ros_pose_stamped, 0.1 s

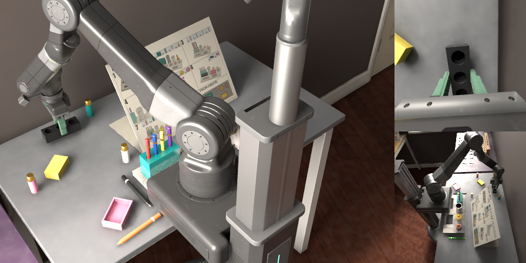R 603 172 839, 0 0 -100, 100 -8 0, 39. Base. Camera -650 581 1926, 59 -45 -67, -62 -78 -2
pose: {position: {x: 0.6034, y: 0.1724, z: 0.8391}, orientation: {x: 0.736, y: 0.677, z: -0.001, w: 0.002}}
gripper: {position: 0.0392}
base: {forward: 0.0000, left: 0.0000, turn_left: 0.000}

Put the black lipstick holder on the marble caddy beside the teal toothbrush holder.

pose: {position: {x: 0.6019, y: 0.1702, z: 0.8812}, orientation: {x: 0.736, y: 0.677, z: -0.001, w: 0.002}}
gripper: {position: 0.0295}
